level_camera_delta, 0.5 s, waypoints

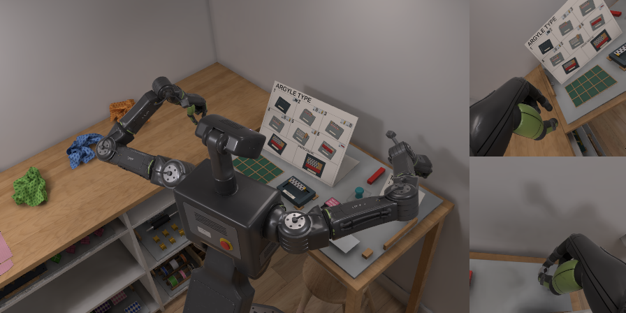R 529 1324 1268, -4 98 20, 97 -1 25, 1, tips 15 35 124, 16 58 125, 7 44 65, -10 41 58, -22 41 53. L -258 1121 1443, 1 100 0, -79 1 -62, 5, tips 15 -32 124, 16 -62 126, 6 -43 74, -10 -40 66, -21 -39 60. Base. Camera 1438, -7 67 73, 99 11 0

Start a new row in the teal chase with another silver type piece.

R384425512500488500499t501508498i501493498m500500500r500500500l500500500 L500500500500500500499t500500500i500500500m500500500r500500499l500500500 B500500500
